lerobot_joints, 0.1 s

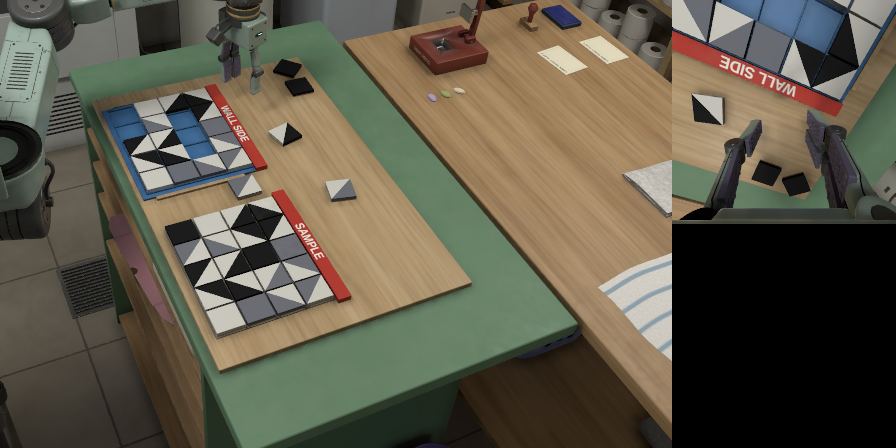R joints -72 107 87 79 -107 -96 -31, 724 293 83, 0 -1 -100, -37 93 0, 56. Torso joints 618. Base. Camera 192 -1008 1081, 37 61 -70, 89 -45 8
{"j1.pos": -71.8, "j2.pos": 106.9, "j3.pos": 87.2, "j4.pos": 79.2, "j5.pos": -106.6, "j6.pos": -96.0, "j7.pos": -30.6, "grip.pos": 47, "t1.pos": 618.2, "forward.pos": 0.0, "left.pos": 0.0, "turn_left.pos": 0.0}

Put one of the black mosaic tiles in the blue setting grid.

{"j1.pos": -62.2, "j2.pos": 106.2, "j3.pos": 89.0, "j4.pos": 69.1, "j5.pos": -104.7, "j6.pos": -96.5, "j7.pos": -38.2, "grip.pos": 47, "t1.pos": 618.2, "forward.pos": -0.2, "left.pos": -0.1, "turn_left.pos": 0.0}
